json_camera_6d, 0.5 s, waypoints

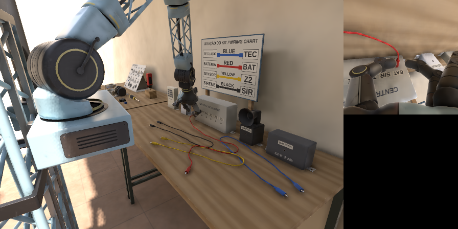R 115 -13 1151, 18 67 72, -61 -49 62, 19, tips 0 -22 158, 30 125 157, 0 20 160, -30 124 157. Camera 451, -5 -94 -34
{"arm": {"position": [0.115, -0.013, 1.151], "rotation": [-0.769, 0.552, -0.323, -0.613, -0.492, 0.619], "gripper": 0.019, "thumb": [0.000, -0.022, 0.158], "index": [0.030, 0.125, 0.157], "middle": [0.000, 0.020, 0.160], "ring": [-0.030, 0.124, 0.157]}}

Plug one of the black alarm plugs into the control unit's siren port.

{"arm": {"position": [0.046, -0.020, 1.152], "rotation": [-0.336, 0.647, -0.684, -0.921, -0.074, 0.382], "gripper": 0.019, "thumb": [0.000, -0.023, 0.158], "index": [0.030, 0.124, 0.158], "middle": [0.000, 0.021, 0.160], "ring": [-0.030, 0.125, 0.157]}}
